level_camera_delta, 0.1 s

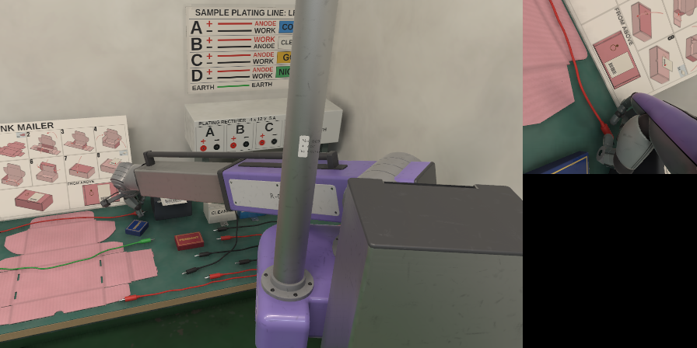R -358 811 1224, 31 94 15, -51 4 86, 5, tips 17 31 104, 18 65 105, 6 36 86, -8 32 78, -18 33 70. Base. Camera 819, 3 47 88, 100 -5 0

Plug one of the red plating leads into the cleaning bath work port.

R500509500500500500501t500500499i499500500m500500500r500500499l501500500 B500500500
